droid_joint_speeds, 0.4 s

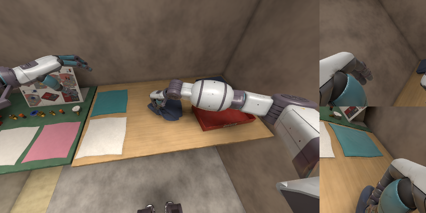R joints 76 45 -80 110 47 -51 31, 654 -42 99, 3 3 -100, 75 66 4, 0, tips 21 45 153, 25 63 154, 9 55 79. L joints 47 94 -34 130 106 -13 -18, 579 286 408, 44 -38 -82, -60 55 -57, 100, tips 21 2 154, 30 -118 155, 6 -119 155. Torso joints 525. Base. Camera 157 -9 695, 64 -7 -77, -12 -99 0

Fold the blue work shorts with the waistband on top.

[0.01, 0.00, 0.01, 0.01, 0.01, -0.02, 0.00, 1.00, 0.000, 0.000, 0.000, 0.000, 0.000, 0.000, 0.000, 0.000, 0.000, 0.00, 0.00, 0.00, 0.00, 0.00, 0.00, 0.00, 0.16, 0.000, 0.000, 0.000, 0.000, 0.000, 0.000, 0.000, 0.000, 0.000, 0.001, 0.000, 0.000, 0.000]
